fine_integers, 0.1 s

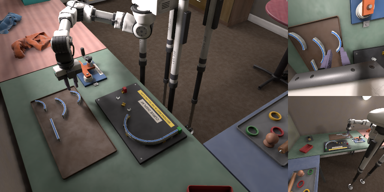R 714 52 96, 0 0 -100, -100 7 0, 26. Base. Camera 970 875 809, -46 -55 -70, -77 64 1
71360,5152,9627,-21382,22988,6,2594,0,0,0

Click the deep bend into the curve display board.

71356,5267,9652,-21399,23000,-35,2594,6,166,16
